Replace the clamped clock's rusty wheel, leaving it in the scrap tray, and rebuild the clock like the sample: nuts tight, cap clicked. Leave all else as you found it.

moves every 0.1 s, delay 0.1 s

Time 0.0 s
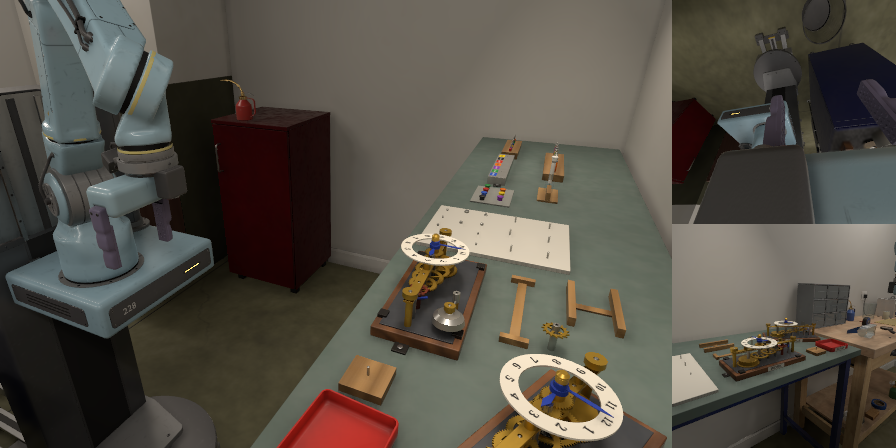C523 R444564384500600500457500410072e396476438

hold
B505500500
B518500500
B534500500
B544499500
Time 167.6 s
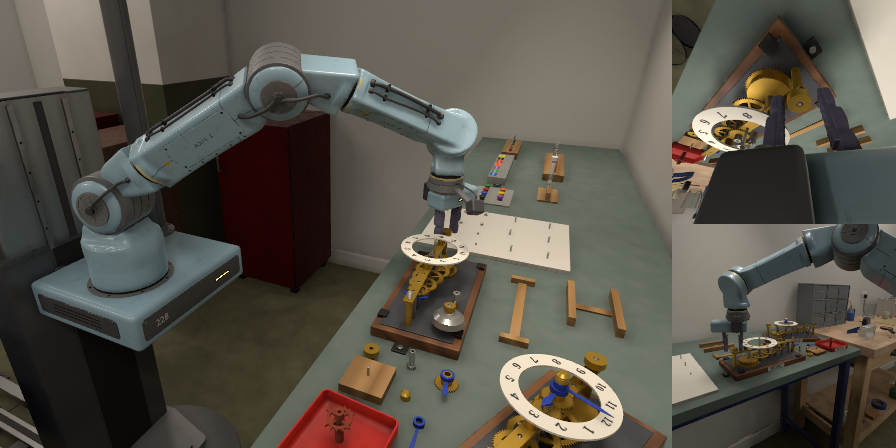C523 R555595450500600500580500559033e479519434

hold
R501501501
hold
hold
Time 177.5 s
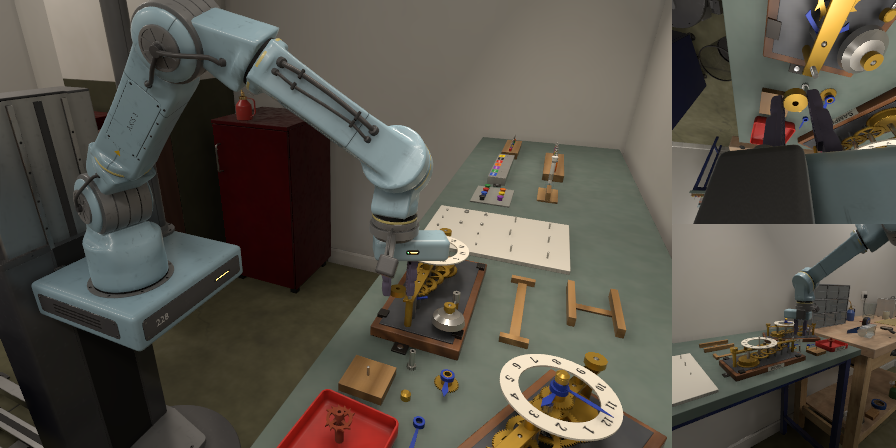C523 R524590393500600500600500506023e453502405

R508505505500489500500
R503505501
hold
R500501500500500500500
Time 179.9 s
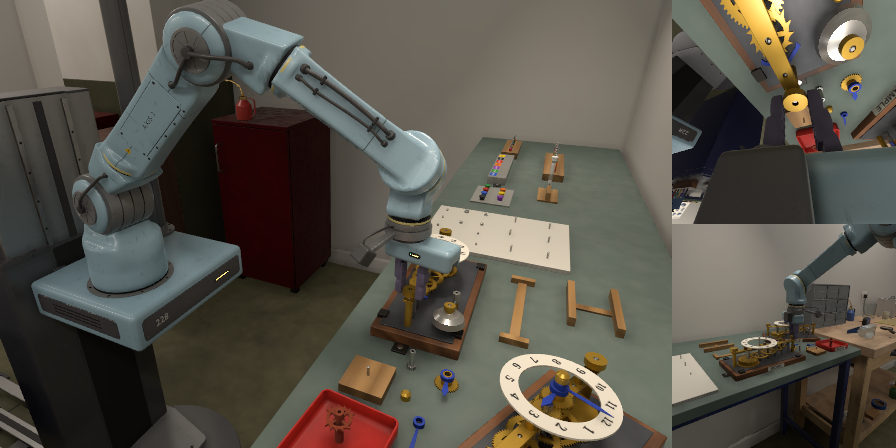C523 R529594398500600500571500429023e459503413

R506501502500556499500
R506501501500558499500
R506500500499558499500
R506500498499559500500
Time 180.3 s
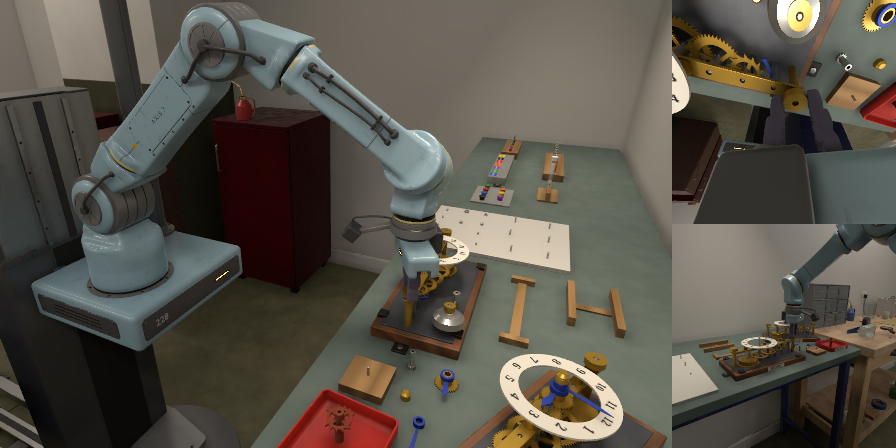C523 R531594399500600500493500400023e463503420

R506500497500557500500
R505500496500557499500
R505500495499558499500
R503500494500558500500
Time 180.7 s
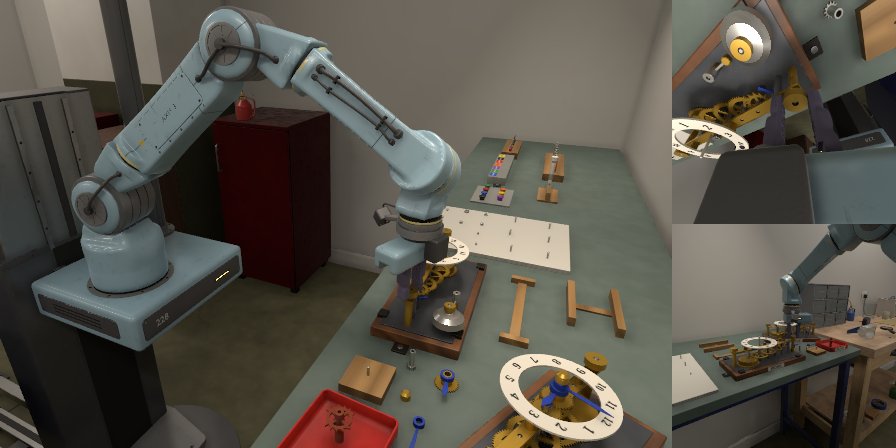C523 R533594398500600500420500440023e467505427

R502500494500559499500
R501500493500559499500
R500499493500558499500
R498499494500558499500
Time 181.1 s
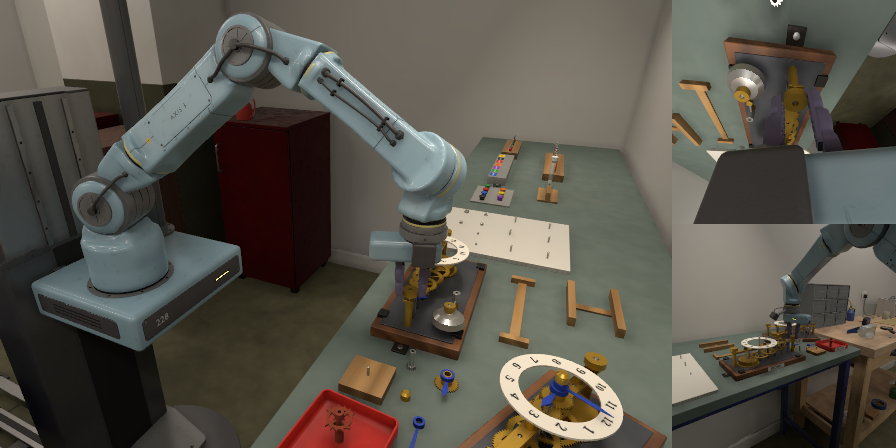C523 R534594396500600500403500523023e471507433

R497499494500558499500e509507519
R496499495499557499500
R495499496499558499500
R495499498500558499500
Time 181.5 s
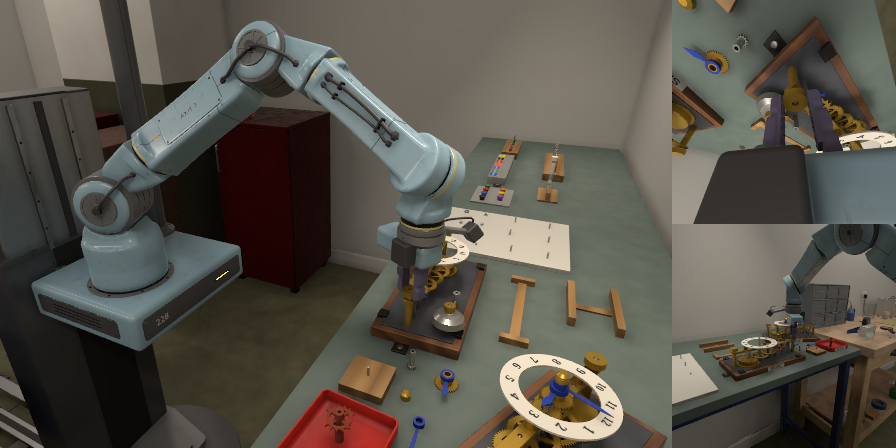C523 R533595394500600500455500590023e475511441

R495499499500556499500
R496499499499540499500
R499498500499517500500
hold
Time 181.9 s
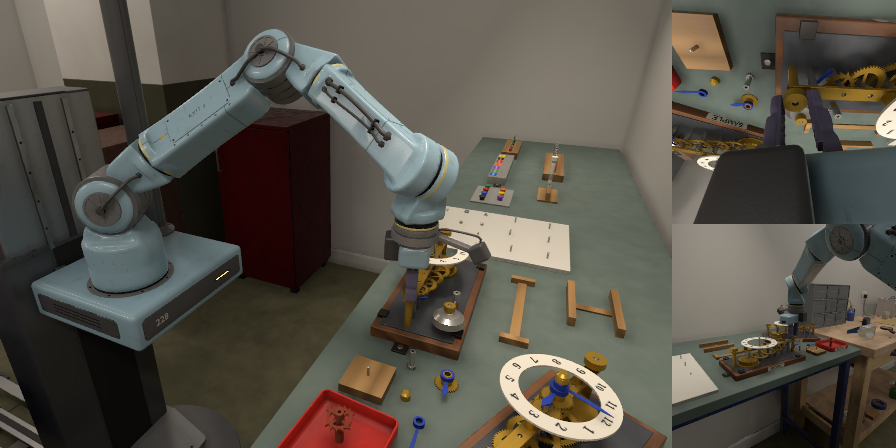C523 R531595393500600500522500598023e478514448

hold
R500498498500499500511
R499498496500495500500
R502499496500476500500
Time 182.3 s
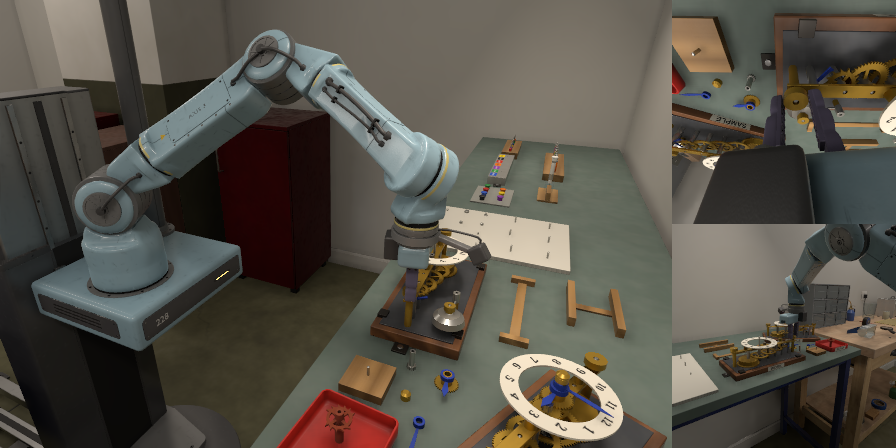C523 R531594393500600500522500598029e478514448

R506501499500454500500
R508500501500443500500
R507500503499442501500
R507500504499442501500
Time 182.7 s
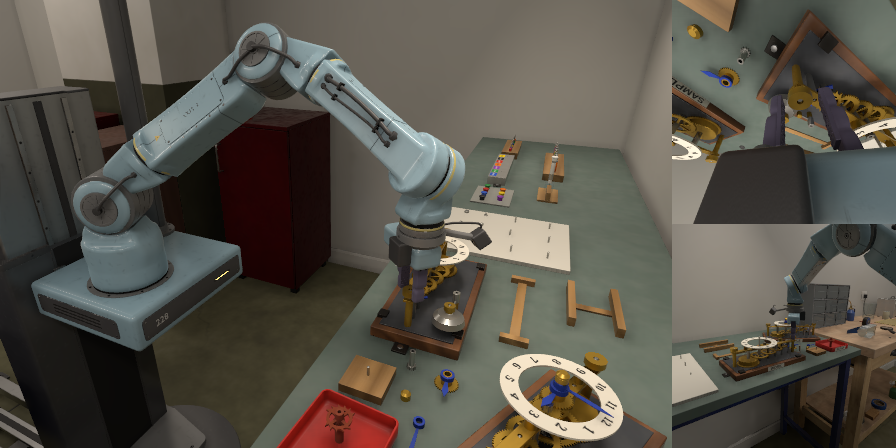C523 R533594393500600500457500590034e476512442

R506500506500443501500
R504500506500443500500
R502500508500443500500
R500501508500443501500
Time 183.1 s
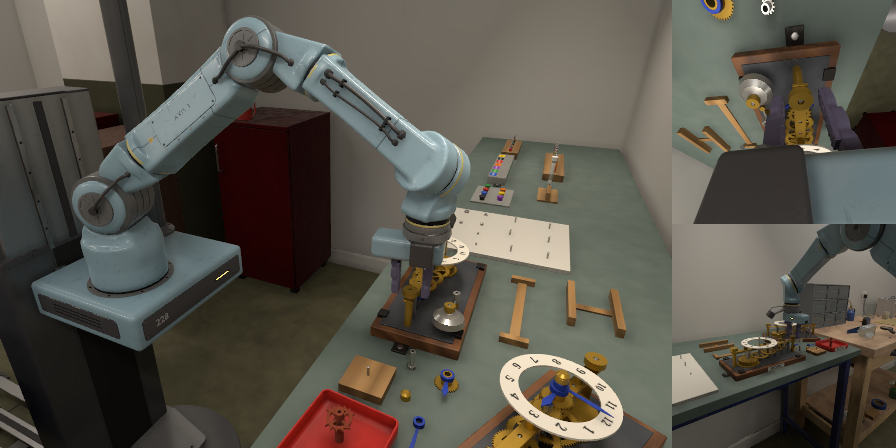C523 R535594395501600500403501525034e473509435

R499501508500442501500
R498500507500442501500
R496500507500443501500
R494500506500442501500
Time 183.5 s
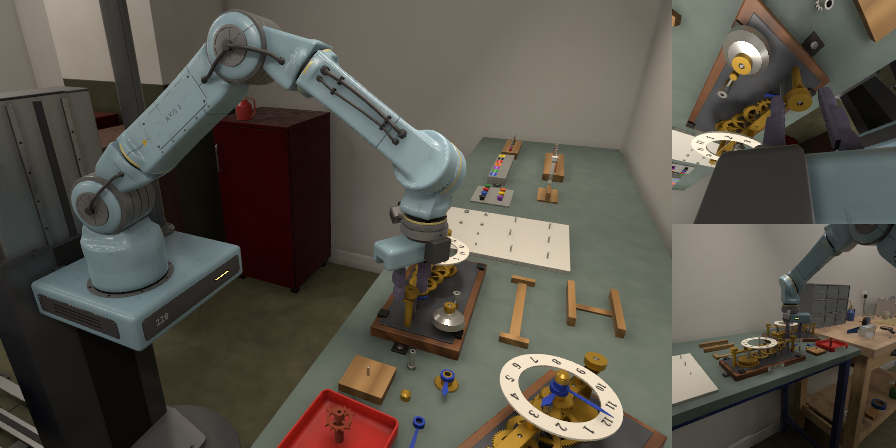C523 R535594398500600500418500442034e469506429

R493500505500442500500
R493500503500442500500
R492500501500442500500
R492500499500443500500
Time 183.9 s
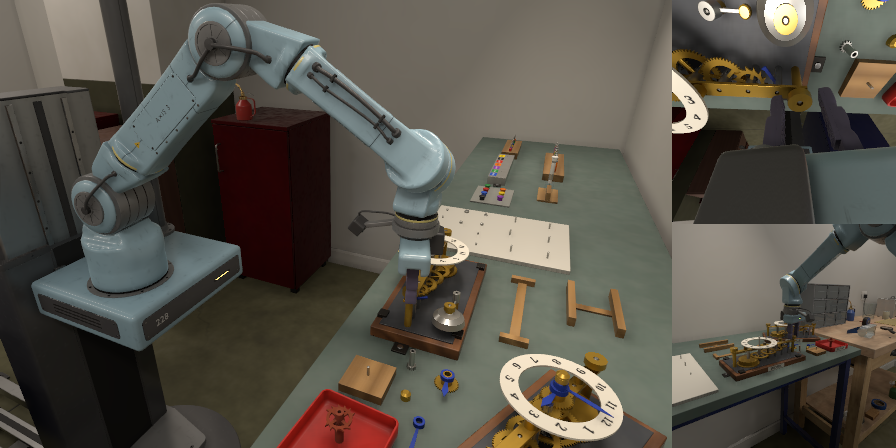C523 R532594400500600500492500400034e464503423

R492500498500442501500
R493500496500443501500
R494501495500444500500
R495501494500445500500
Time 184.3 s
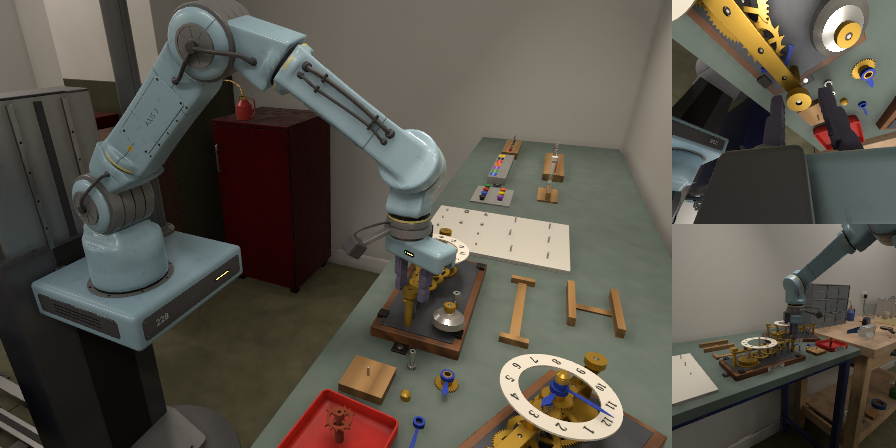C523 R529594399500600500570500429034e460502415

R496500493500445501500
R498500493500446501500
R500500493500448500500
R502500495500461500500
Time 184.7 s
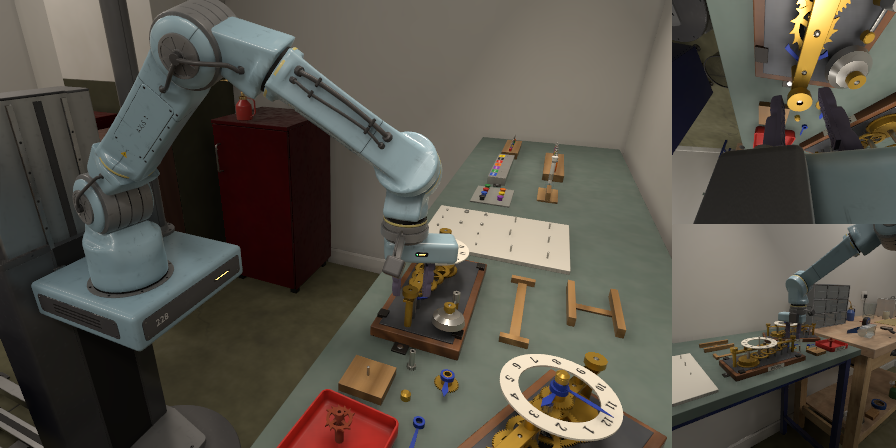C523 R527594396500600500600500502034e457504408

R503500498500482500466
R503500500
hold
R500500500
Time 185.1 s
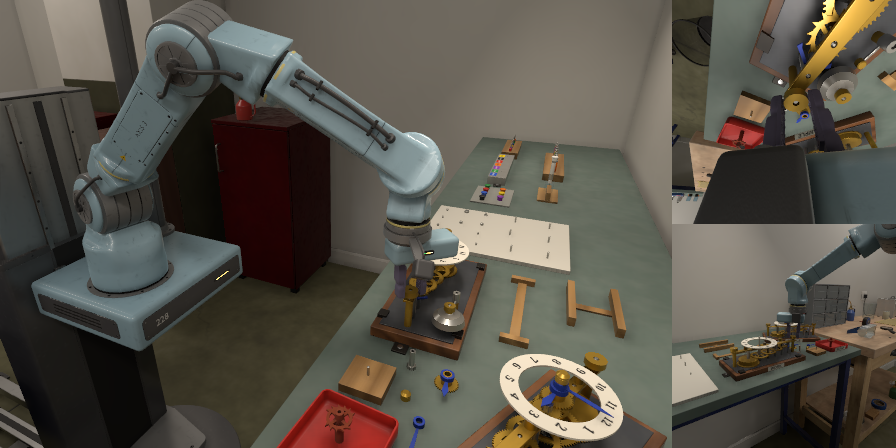C523 R528594395500600500596500528024e456505405

hold
hold
hold
R500500501500513500500
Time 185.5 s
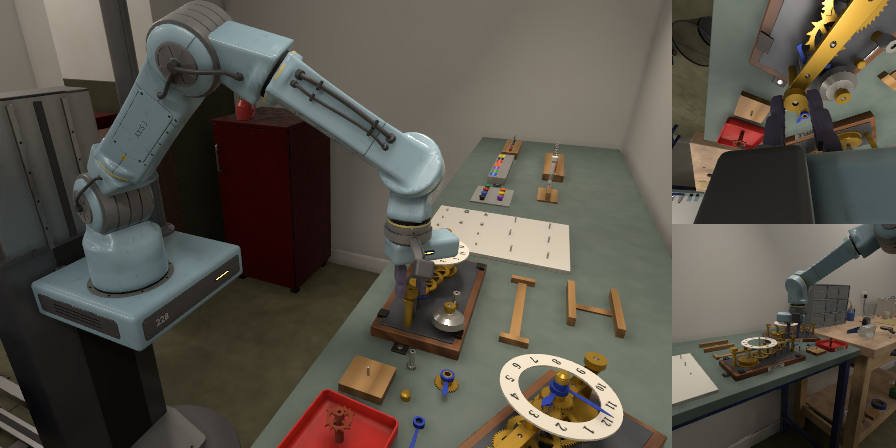C523 R528594395500600500596500527023e456505405

R500500503500535500500
R501500505500549499500
R502500505500553499500
R503500505500555499500
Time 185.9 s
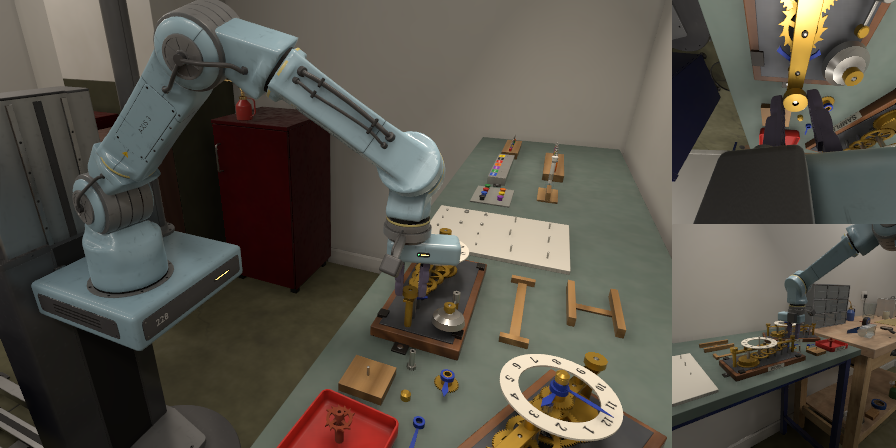C523 R528594397500600500597500474023e458504408

R504500504500555499500
R505500503500556499500
R506500502500557499500
R506500501499557499500
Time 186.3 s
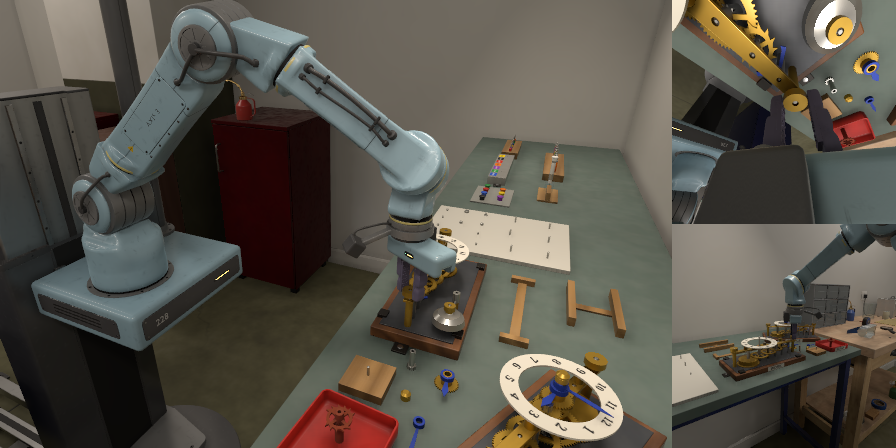C523 R530594399500600501545501411023e461503416

R506500500499557499500
R506500499499558499500
R506499497499557500500
R506499496500558500500
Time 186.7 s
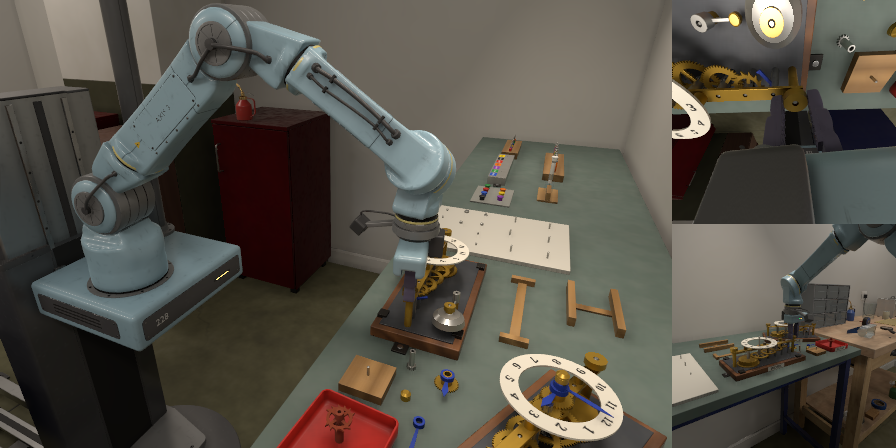C523 R532594399500600500462500407023e465504423

R505499495500559499500
R504499494499559499500
R503499494499558500500
R501499494500557500500
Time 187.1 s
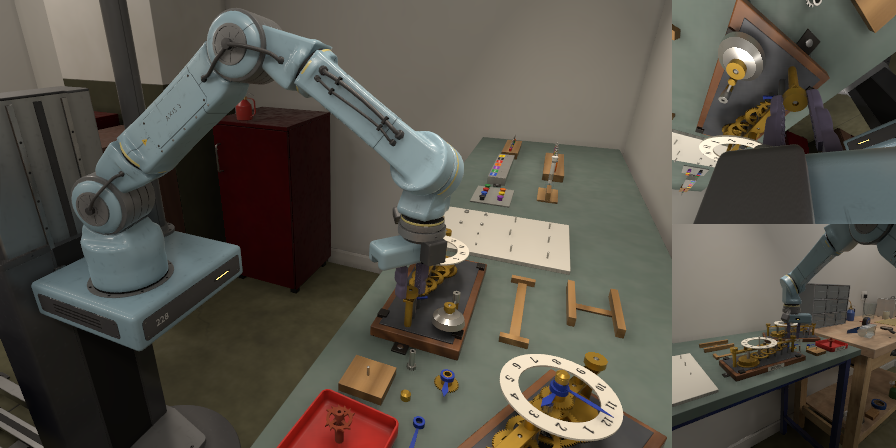C523 R534595397500600500405500470023e469506430

R500499493500558499500
R499499494500558499500
R497499494500558499500
R496499495500557499500
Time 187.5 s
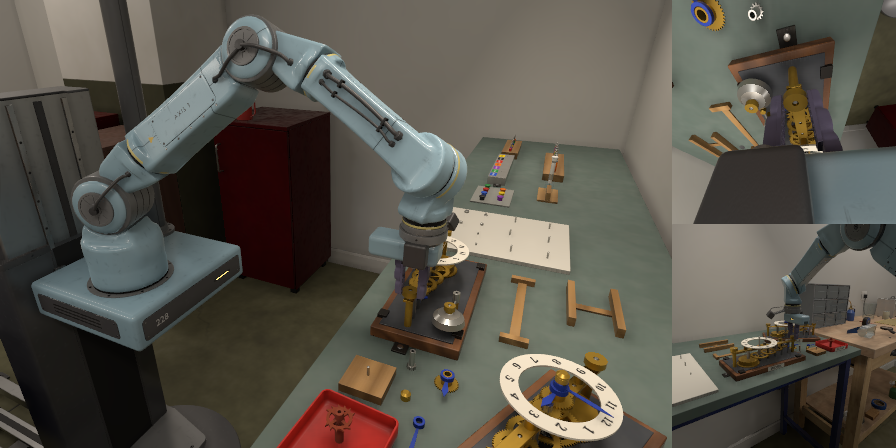C523 R534595395500600500416500554023e473509436

R496498496499557499500
R495498497499558500500
R494498498500559499500
R495498499500550499500
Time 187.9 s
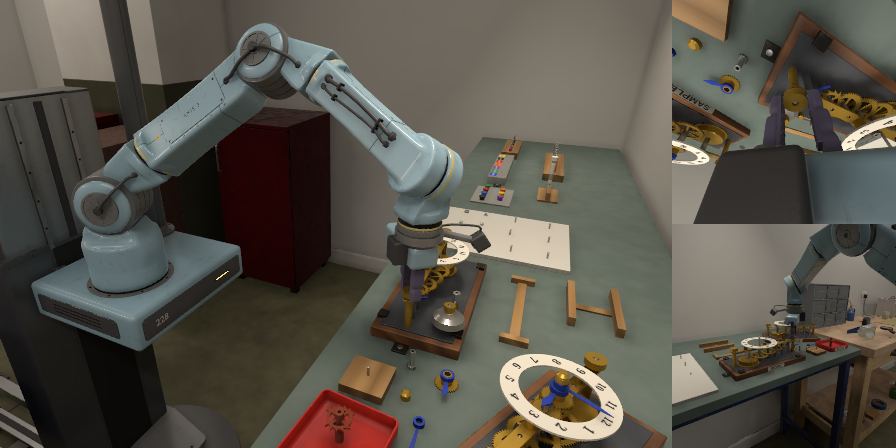C523 R532595393500600500486500599023e476512443

R497498500500529500500
R499498500500509500500
hold
hold
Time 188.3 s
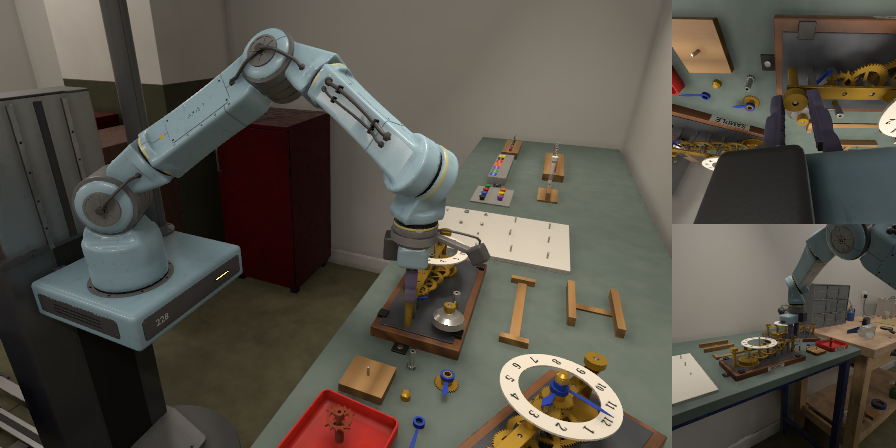C523 R531595393500600500523500597023e478514448

R500498498500500500511
R500498496500496500500
R502500496500476500500
R506501499500454500500
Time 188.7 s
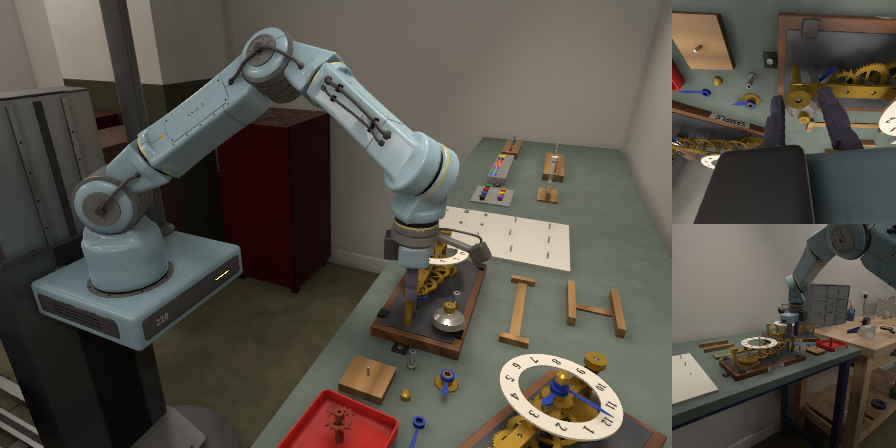C523 R531594392500600500516500599034e477513447

R508501501500444501500
R508501503500442501500
R506500505500442500500
R505500506500443500500
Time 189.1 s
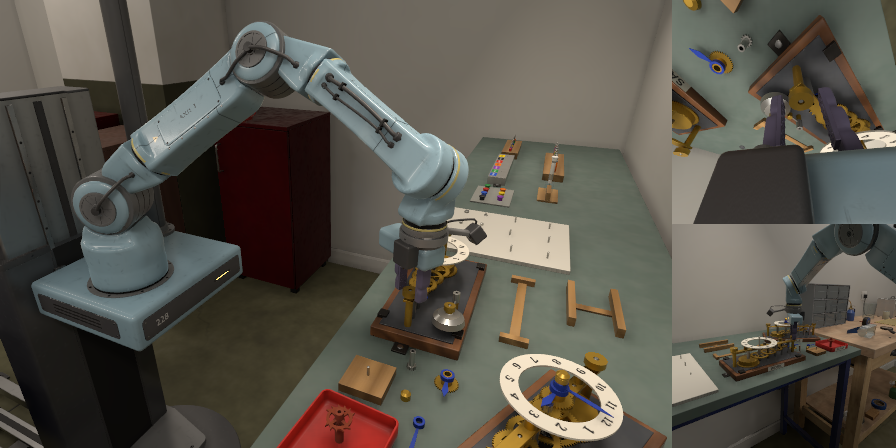C523 R534594393500600500438500578034e475511439

R504500507500443501500
R503500508500442501500
R501500508500443500500
R499500508500442500500
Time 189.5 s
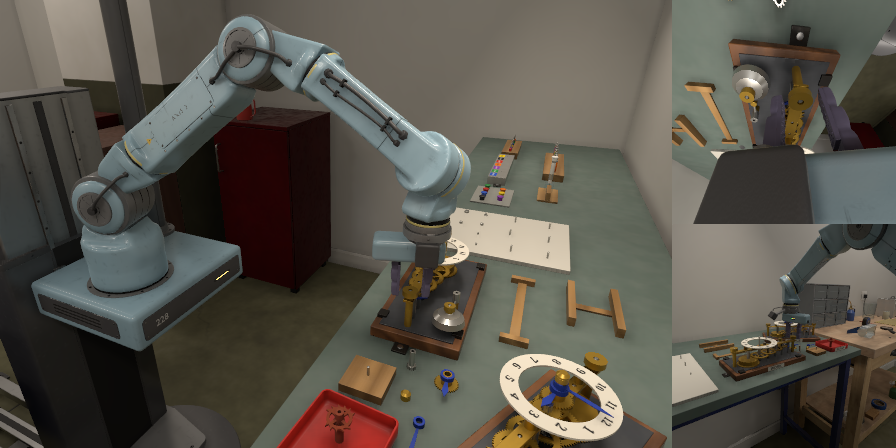C523 R535594396500600500400500503034e472508433

R497501507500443501500
R496501507500442501500
R494500506500442500500
R493500505500441500500
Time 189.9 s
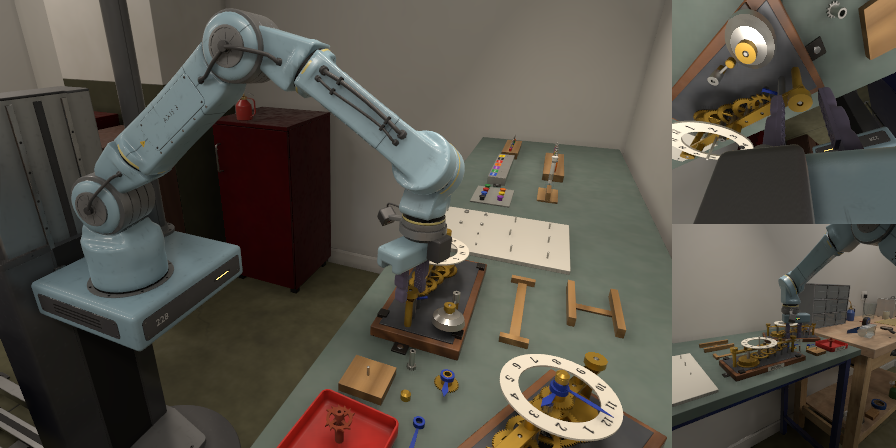C523 R534595399500600500433500426034e468506427

R492500503500443500500
R493500501500443500500
R492499499500443500500
R492500498500442501500
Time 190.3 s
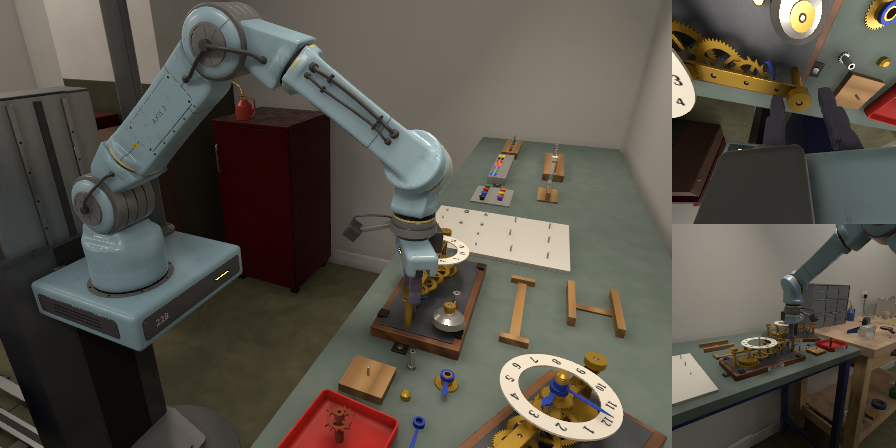C523 R531594400500600500514500401034e463503421

R493501496500444501500
R494501495500445500500
R495501494500444500500
R496500493500445500500
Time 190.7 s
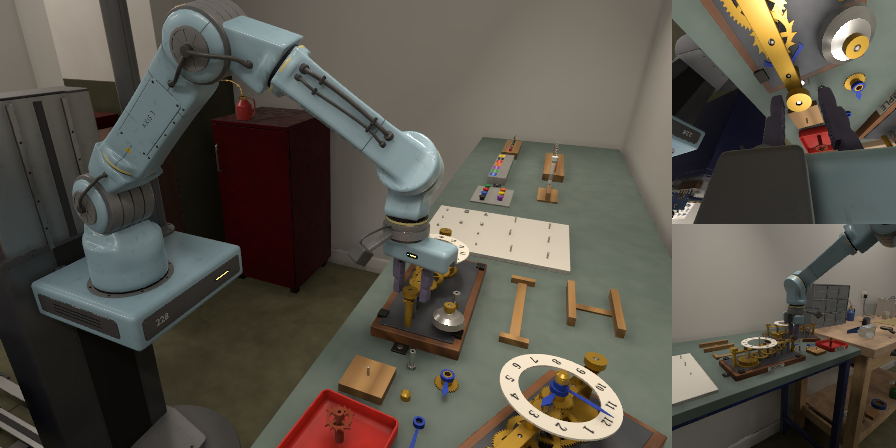C523 R528594398500600500583500445034e459503413

R498500493500447500500
R500500492500446500500
R502500495500460500500
R504500499500483500466
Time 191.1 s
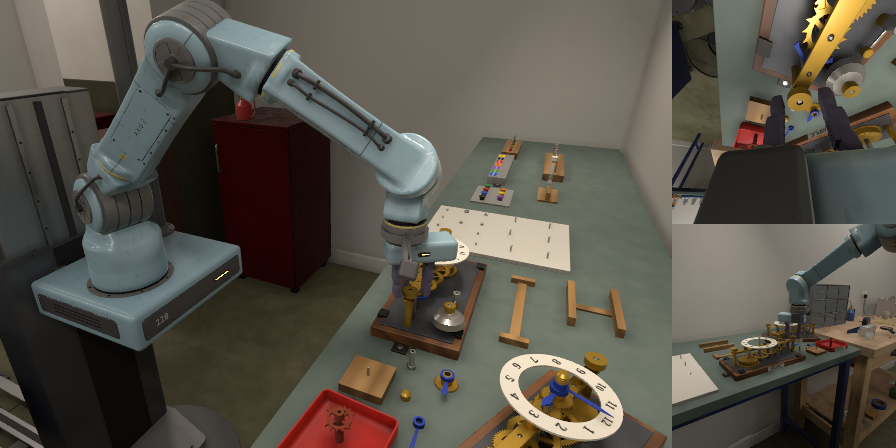C523 R527594395500600500598500520034e456504405

R503500501500497500500
hold
hold
hold
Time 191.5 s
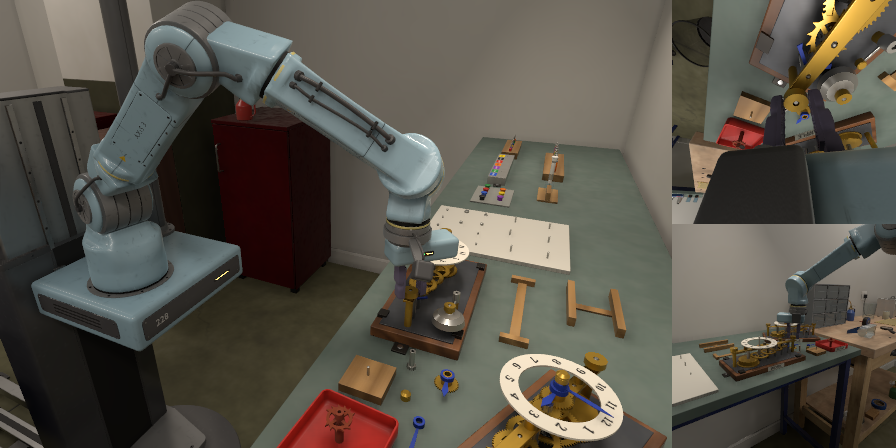C523 R528594395500600500596500527024e456505404

hold
R500500500
R500500501500513500500
R500500503500535500500
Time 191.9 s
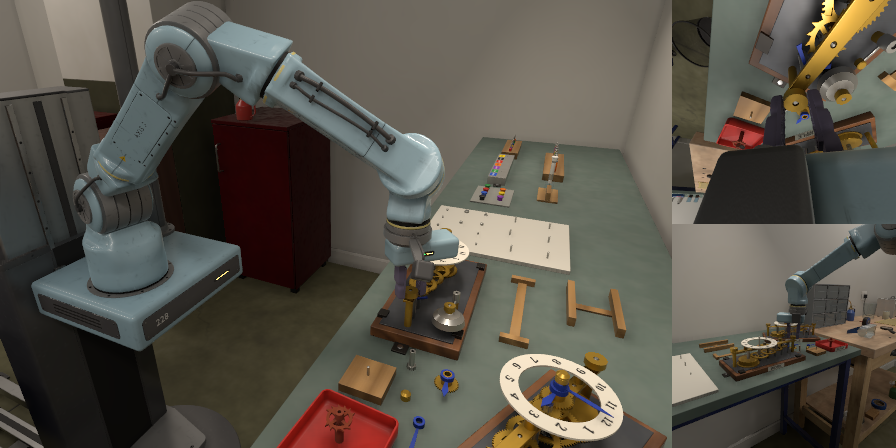C523 R528594395500600500597500525023e456505404

R501500505500549500500
R502500505500553500500
R503500505500554499500
R504500504500555499500
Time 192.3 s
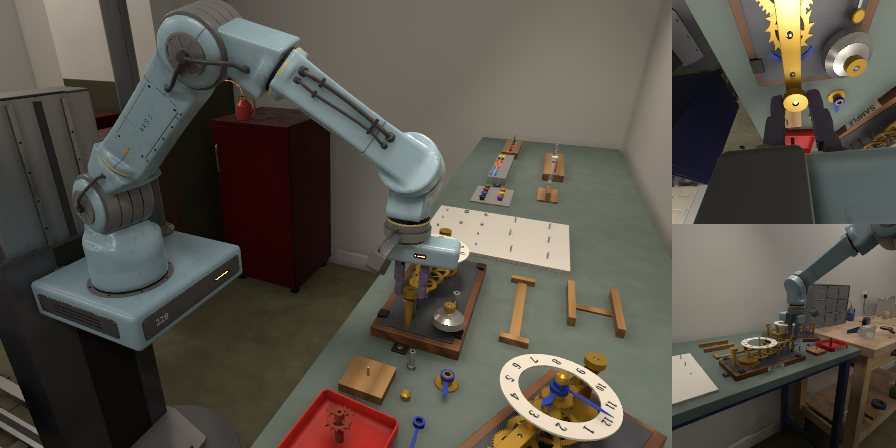C523 R528594398500600500589500455023e458504410

R505500503500556499500
R506500502500557499500
R506500501499557500500
R506499500499557500500
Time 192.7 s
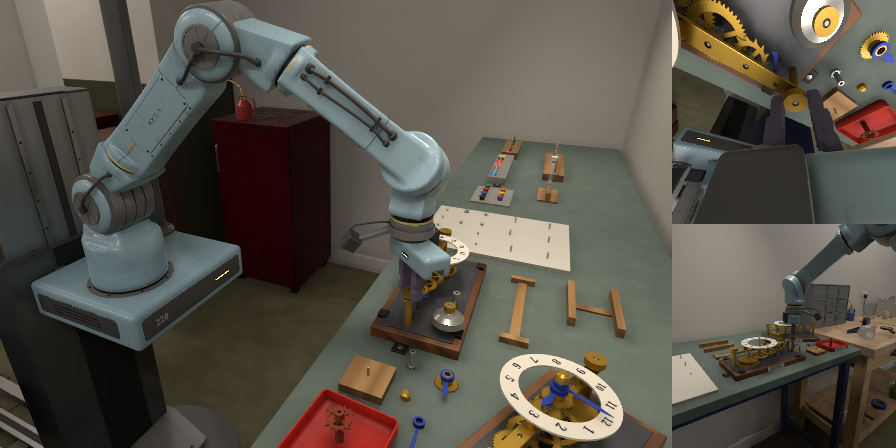C523 R530595399500600501525501403023e461503417

R506499499499558499500
R506499497499558499500
R506499496499559500500
R505499495500557500500
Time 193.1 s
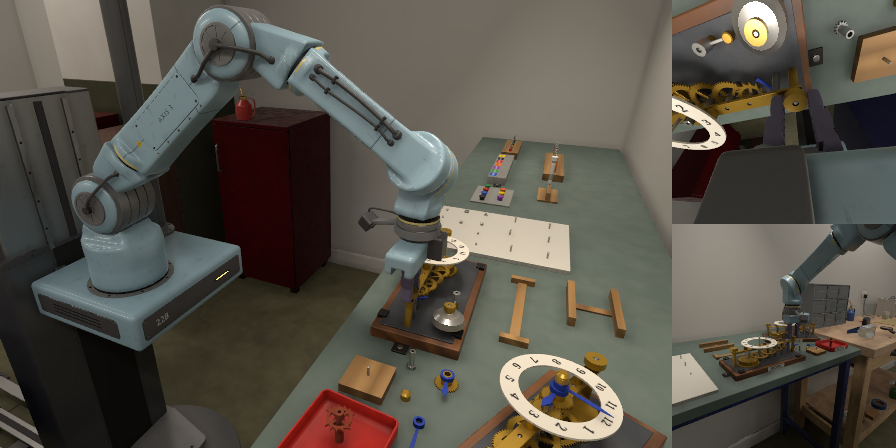C523 R533595399500600500442500419023e466504424

R504499494500557499500
R502499494499558499500
R501499493500558500500
R500499493500557500500
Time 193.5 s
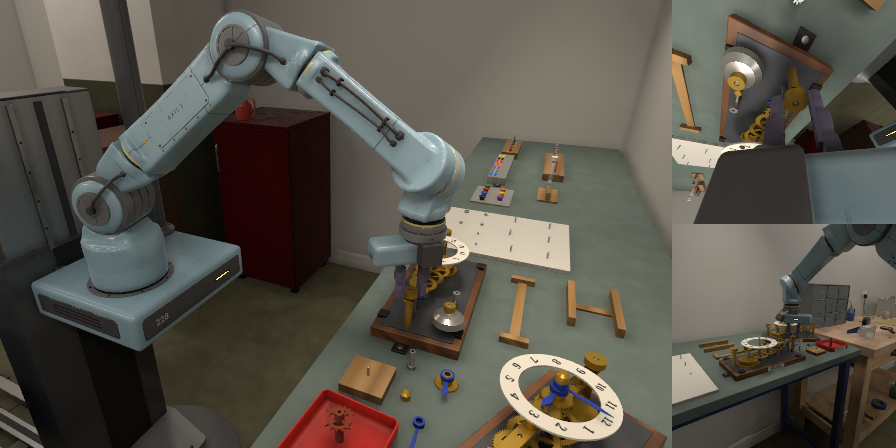C523 R534595397500600500400500492023e470506431

R499499494500557499500
R497498494499558499500
R496498495499557499500
R495498496500558499500
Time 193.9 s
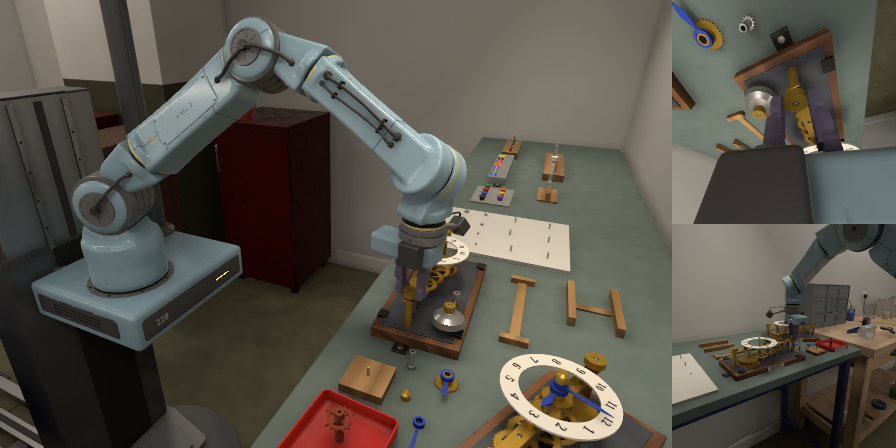C523 R533595394500600500429500571023e473509437

R495498497500558499500
R494498499500558500500
R495498500500550500500
R497498500500529500500
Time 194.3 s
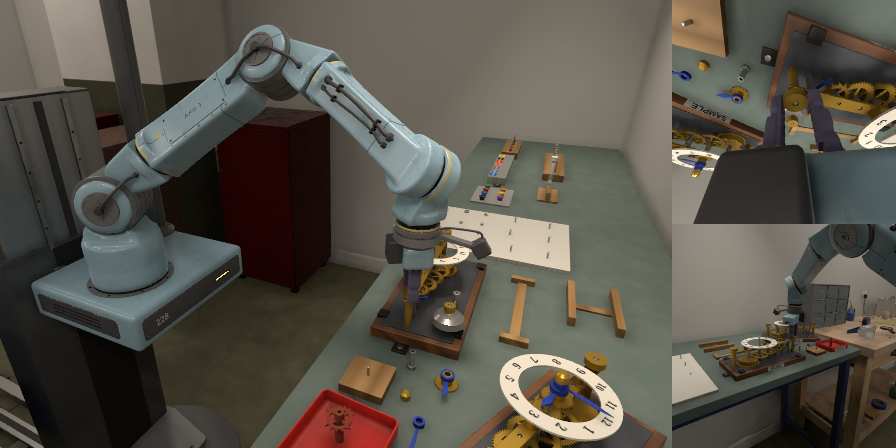C523 R531595393500600500506500600023e476512445

hold
hold
R500498498500500500510
R500498496500496500500
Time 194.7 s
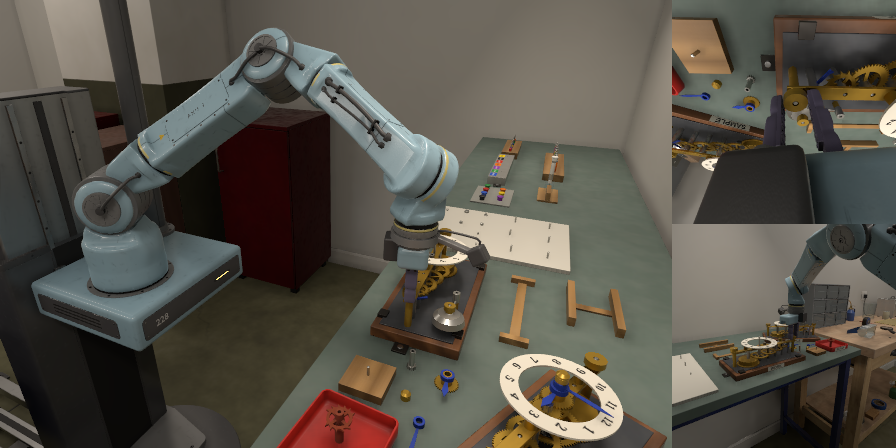C523 R531595393500600500523500597023e477514447

R502499496500476500500
R506501499500454500500
R508501501500444500500
R507500503500443501500
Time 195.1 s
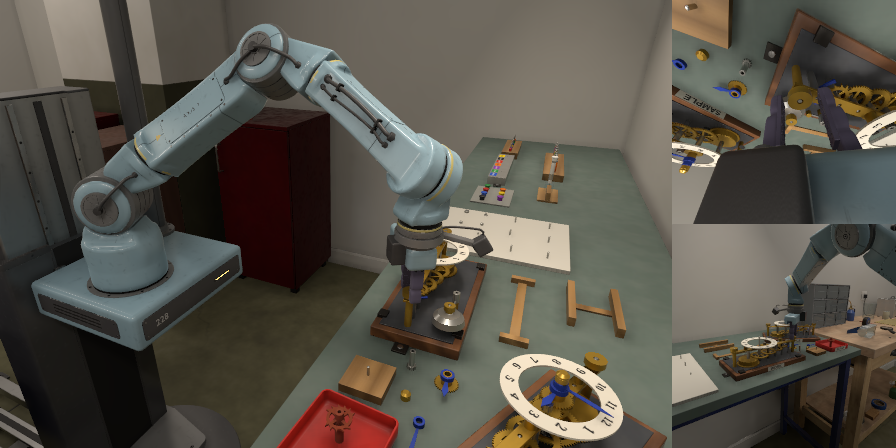C523 R532595392500600500477500597034e476512443

R506500505500443501500
R506500506500441500500
R504500506500442500500
R503500508500442501500
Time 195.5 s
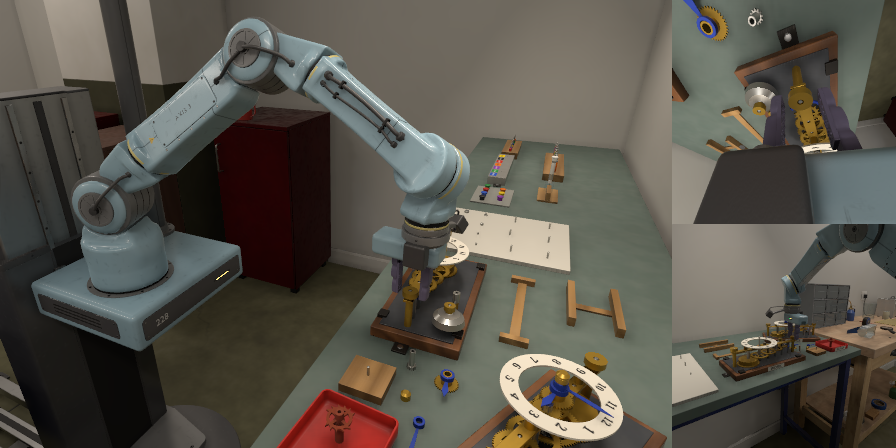C523 R535594394500600500410500545034e473509436

R501501508500443501500
R499501508500443500500
R497500507500444500500
R496500507500442501500
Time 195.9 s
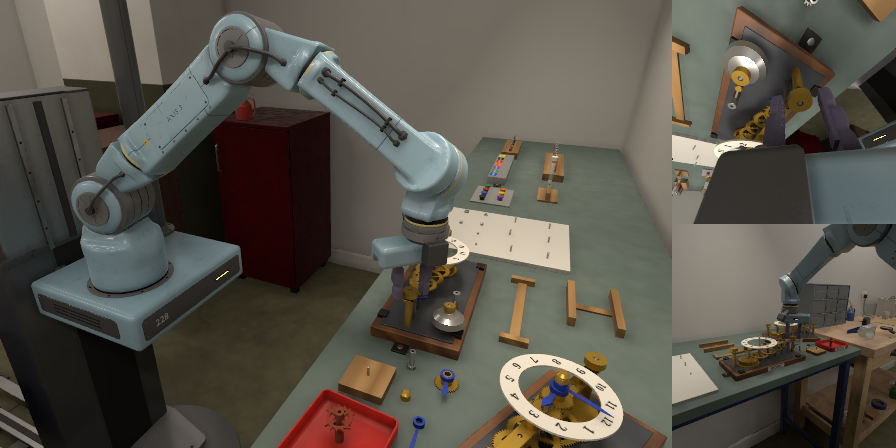C523 R535595398500600500408500461034e470507430

R494500506500442501500
R493500504500443500500
R492500503500443500500
R492501502500442500500
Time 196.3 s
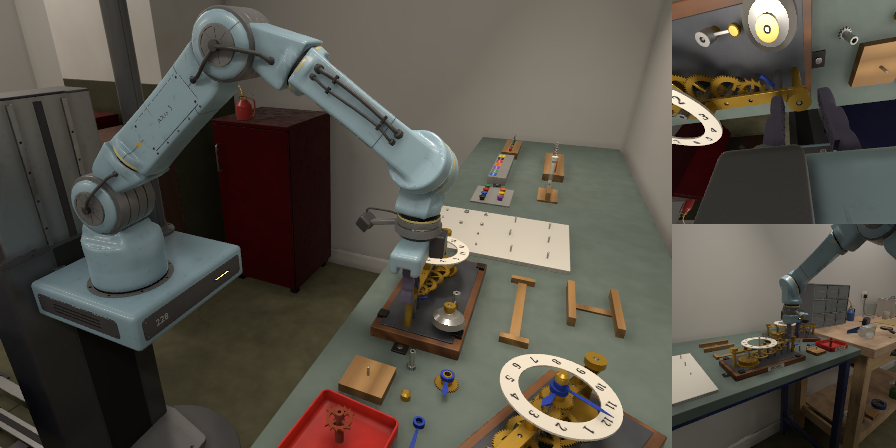C523 R532595400500600500470500405034e465504424

R492500500500442500500
R492500497500443501500
R493500496500443501500
R494501495500445500500
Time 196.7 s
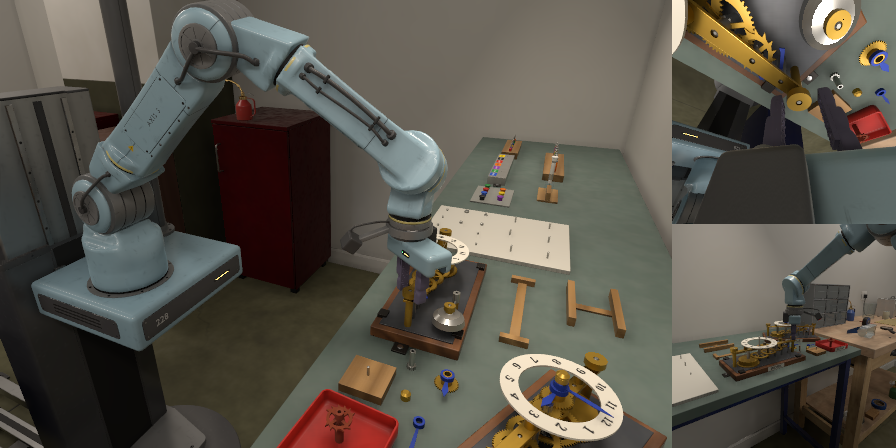C523 R529594400500600500553500415034e461503416

R495500494500445500500
R497500493500446500500
R498500493500445500500
R499500493500447501500
